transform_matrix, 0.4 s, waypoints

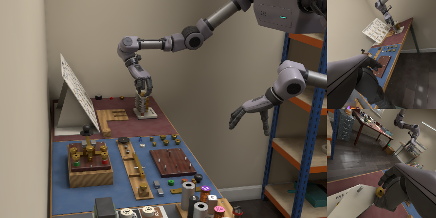R 498 -357 131, -1 5 -100, -39 92 5, 32, tips 15 24 124, 23 70 125, 5 70 125, -11 40 66, -27 37 59. L 369 289 188, 3 -4 -100, -64 77 -5, 96, tips 15 12 123, 26 -105 124, 5 -106 125, -16 -106 122, -40 -102 103. Base. Camera 1228 1324 721, -42 -84 -34, -90 43 5
right matrix: -0.920 -0.392 -0.015 0.498 -0.392 0.919 0.049 -0.357 -0.005 0.051 -0.999 0.131; gripper: 0.032; thumb: 0.015 0.024 0.124; index: 0.023 0.070 0.125; middle: 0.005 0.070 0.125; ring: -0.011 0.040 0.066; little: -0.027 0.037 0.059
left matrix: -0.768 -0.639 0.033 0.369 -0.640 0.767 -0.040 0.289 0.000 -0.052 -0.999 0.188; gripper: 0.096; thumb: 0.015 0.012 0.123; index: 0.026 -0.105 0.124; middle: 0.005 -0.106 0.125; ring: -0.016 -0.106 0.122; little: -0.040 -0.102 0.103
base: 0.000 0.000 0.000

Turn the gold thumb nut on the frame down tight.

right matrix: -0.921 -0.390 -0.019 0.498 -0.391 0.919 0.045 -0.356 0.000 0.049 -0.999 0.132; gripper: 0.024; thumb: 0.015 0.028 0.124; index: 0.023 0.065 0.125; middle: 0.005 0.066 0.125; little: -0.027 0.038 0.059
left matrix: -0.768 -0.639 0.033 0.369 -0.640 0.767 -0.041 0.289 0.001 -0.052 -0.999 0.189
